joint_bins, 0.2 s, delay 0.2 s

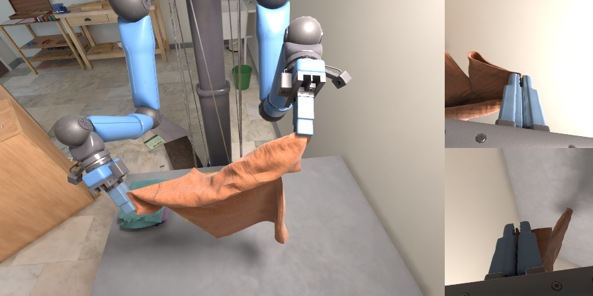R joints 15 15 115 33 -100 -98, 579 -228 1170, 52 41 -74, -82 1 -57, 7. L joints 0 20 142 11 -96 -89, 572 170 1377, 89 -20 -40, 41 -1 91, 3. Torso joints 840. Base. Camera 842 20 1643, -68 0 -73, 7 100 -6

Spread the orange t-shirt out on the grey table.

128 127 147 125 132 130 16 139 126 125 142 130 125 13 128 128 128 128
